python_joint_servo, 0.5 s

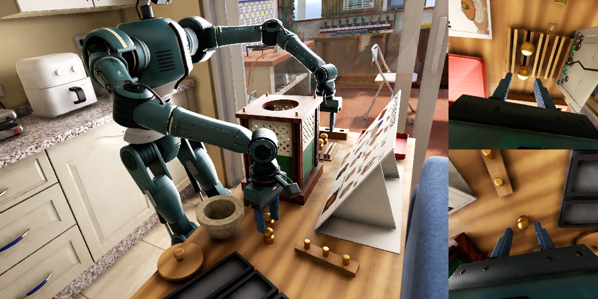R joints 74 33 -98 56 -92 70 -145, 573 -286 60, -1 0 -100, -19 -98 0, 46. L joints 90 32 -125 63 -72 59 111, 566 275 86, 0 -1 -100, -99 10 0, 46. Torso joints 440. Base. Camera 826 -792 536, -52 74 -43, 85 52 -12
right.servo_j([1.299, 0.576, -1.702, 0.971, -1.600, 1.219, -2.538])
right.gripper.move(0.046)
left.servo_j([1.576, 0.555, -2.174, 1.105, -1.261, 1.036, 1.933])
left.gripper.move(0.046)
torso.move(0.440)
base.move(0.000, 0.000, 0.000)

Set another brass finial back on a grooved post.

right.servo_j([1.254, 0.544, -1.702, 0.907, -1.602, 1.179, -2.567])
right.gripper.move(0.040)
left.servo_j([1.518, 0.520, -2.174, 1.045, -1.264, 1.008, 1.928])
left.gripper.move(0.040)
